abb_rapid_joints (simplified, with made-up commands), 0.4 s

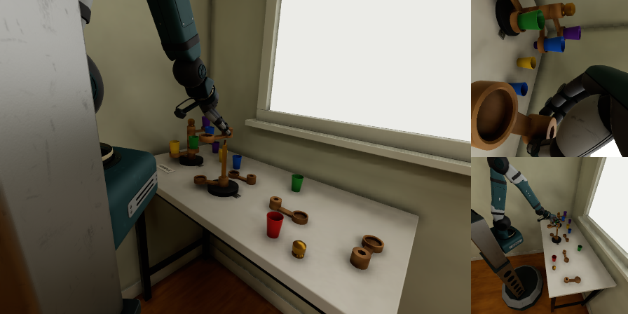R joints 25 10 142 -24 -55, 467 -213 213, 17 -62 -76, 96 26 0, 28, tips 15 24 124, 20 66 125, 4 66 125. Torso joints 667. Base. Camera -238 -230 367, 94 -3 -33, -1 -100 6
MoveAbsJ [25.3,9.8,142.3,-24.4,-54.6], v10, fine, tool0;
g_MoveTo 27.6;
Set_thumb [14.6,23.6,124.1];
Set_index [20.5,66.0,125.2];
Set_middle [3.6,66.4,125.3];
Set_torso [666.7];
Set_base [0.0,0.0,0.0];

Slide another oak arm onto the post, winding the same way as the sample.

MoveAbsJ [24.6,10.4,142.5,-25.1,-54.1], v20, fine, tool0;
g_MoveTo 12.7;
Set_thumb [15.4,43.5,119.1];
Set_index [20.1,53.1,121.4];
Set_middle [3.9,59.7,123.2];
